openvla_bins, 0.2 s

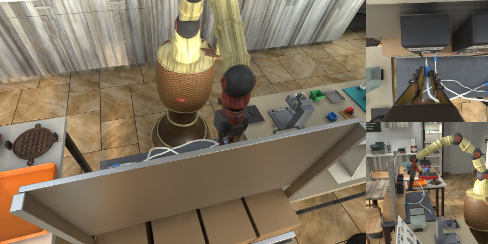R 143 109 725, 1 76 65, -97 17 -19, 16. Base. Camera 876, 4 -62 -78

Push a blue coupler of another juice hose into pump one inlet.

129 132 125 128 128 128 0 128 128 128
